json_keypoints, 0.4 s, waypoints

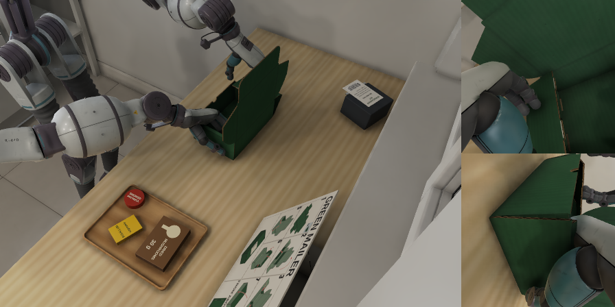R 656 -50 37, 76 -19 -62, 24 97 -1, 13, tips 23 42 152, 30 76 154, 5 76 153. L 627 191 104, -8 12 -99, -99 -9 7, 85, tips 21 -5 153, 30 -110 154, 6 -110 154. Base. Camera 945 -738 928, -23 59 -78, 92 39 2
{"right": {"points": [564.7, -27.0, 111.0, 652.2, -66.4, 37.0, 660.2, -33.9, 36.7], "thumb": [23.5, 42.1, 152.3], "index": [30.1, 75.9, 154.1], "middle": [5.3, 76.1, 153.5]}, "left": {"points": [637.0, 176.6, 222.7, 575.2, 185.9, 107.6, 679.2, 195.6, 100.2], "thumb": [21.2, -4.9, 153.4], "index": [30.0, -109.6, 154.4], "middle": [5.6, -110.3, 154.3]}, "base": [0.0, 0.0, 0.000]}

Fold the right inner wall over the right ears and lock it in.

{"right": {"points": [565.6, -26.9, 108.1, 652.5, -67.3, 33.8, 660.9, -33.1, 33.3], "thumb": [23.6, 40.5, 152.3], "index": [30.1, 76.0, 153.9], "middle": [5.3, 76.5, 153.5]}, "left": {"points": [639.2, 176.1, 202.0, 570.2, 186.6, 91.5, 672.2, 196.0, 77.1], "thumb": [21.2, -4.7, 153.4], "index": [31.0, -106.7, 155.4], "middle": [5.6, -110.5, 154.3]}, "base": [0.0, -0.1, -0.001]}
